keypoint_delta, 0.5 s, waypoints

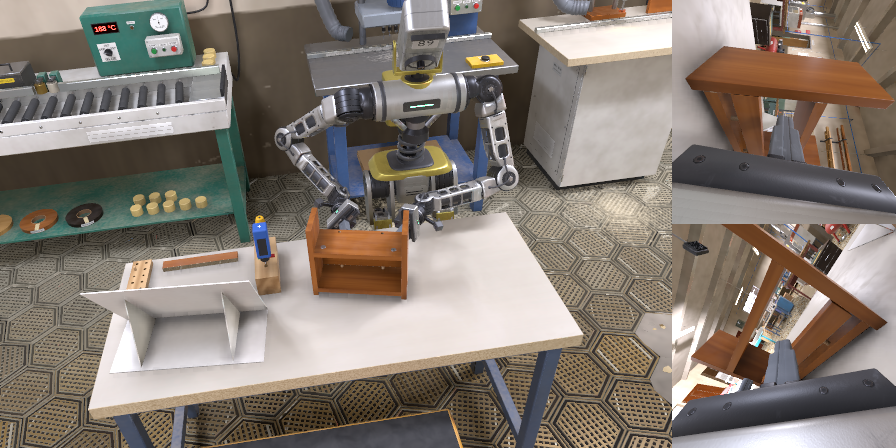R -41 1086 1326, 11 2 -99, -68 73 -6, 0. L 110 1078 1284, -52 -1 -86, -10 -99 7, 0. Base. Camera 1194, -4 62 79, 100 7 0

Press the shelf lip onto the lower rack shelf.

R471500484508488502525507503 L466517472514504492510504495 B500500500
